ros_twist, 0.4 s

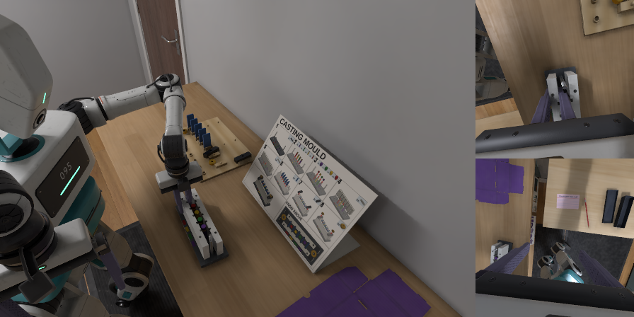R 320 -300 314, 0 0 -100, -82 -57 0, 128. L 392 112 59, 0 0 -100, 87 50 0, 19. Base. Camera 599 -490 822, -4 74 -67, 100 6 0

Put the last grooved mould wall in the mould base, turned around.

right_twist: {linear: {x: 0.000, y: 0.000, z: 0.000}, angular: {x: 0.00, y: 0.00, z: 0.00}}
right_gripper: {position: 0.128}
left_twist: {linear: {x: 0.000, y: -0.001, z: -0.021}, angular: {x: 0.00, y: 0.00, z: 0.00}}
left_gripper: {position: 0.000}
cmd_vel: {linear: {x: 0.000, y: 0.000}, angular: {z: 0.000}}
